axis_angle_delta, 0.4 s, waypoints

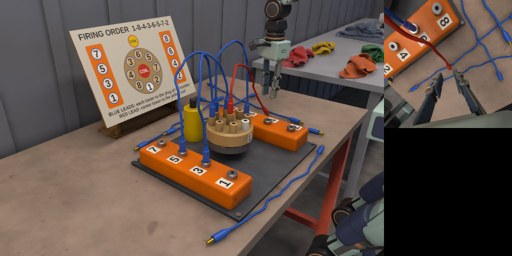R 466 -12 910, -1 0 -100, 94 -35 -1, 32. Base. Camera -32 1007 1311, 58 -68 -45, -76 -65 0

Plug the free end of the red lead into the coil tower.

position: 0.6 0.0 -6.6; rotation: 0.20 -0.18 0.96 4.2
base: 0.0 0.0 0.0
